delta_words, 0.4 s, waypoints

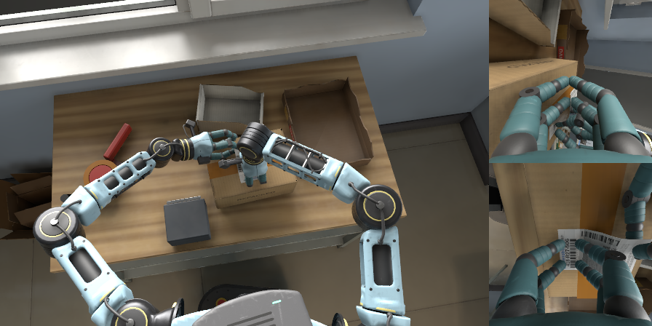R 27 1035 367, 0 100 0, -23 0 97, 13, tips 18 -15 131, 19 14 131, -19 15 131, -19 -15 131. L -25 1016 451, 89 36 29, 33 -93 14, 0, tips 19 4 131, 19 -9 130, -19 -7 131, -19 6 131. Base. Camera 1156, 0 93 36, 100 0 0

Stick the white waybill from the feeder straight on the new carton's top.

R down 7 tipaway 0 open 1t500500500i500501500m500501501r500500500 L right 0 open 1t500498499i500504499m500504498r500496498 B500500500
